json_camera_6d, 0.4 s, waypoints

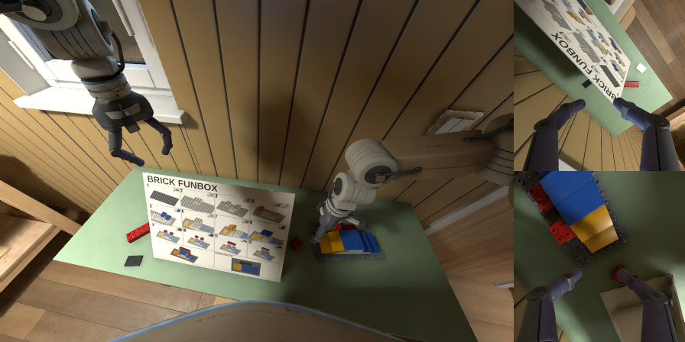R 199 188 556, -5 64 77, -52 64 -57, 52, tips 0 -35 146, 0 34 147. L -251 -38 411, 0 67 75, -76 48 -43, 42, tips 0 29 146, 0 -29 146. Base. Head 0 48. Camera 623, 0 -67 -74
{"right": {"position": [0.199, 0.188, 0.556], "rotation": [0.853, 0.429, -0.297, -0.519, 0.640, -0.567], "gripper": 0.052, "thumb": [0.000, -0.035, 0.146], "index": [0.000, 0.034, 0.147]}, "left": {"position": [-0.251, -0.038, 0.411], "rotation": [0.647, 0.568, -0.509, -0.763, 0.484, -0.428], "gripper": 0.042, "thumb": [0.000, 0.029, 0.146], "index": [0.000, -0.029, 0.146]}, "base": [0.000, 0.000, 0.000], "head": [-0.002, 0.837]}

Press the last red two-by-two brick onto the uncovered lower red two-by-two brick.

{"right": {"position": [0.152, 0.204, 0.552], "rotation": [0.978, -0.057, 0.200, 0.176, 0.734, -0.656], "gripper": 0.052, "thumb": [0.000, -0.035, 0.146], "index": [0.000, 0.034, 0.147]}, "left": {"position": [-0.252, -0.038, 0.411], "rotation": [0.647, 0.568, -0.509, -0.763, 0.484, -0.428], "gripper": 0.042, "thumb": [0.000, 0.029, 0.146], "index": [0.000, -0.030, 0.146]}, "base": [0.000, 0.000, 0.000], "head": [-0.002, 0.839]}
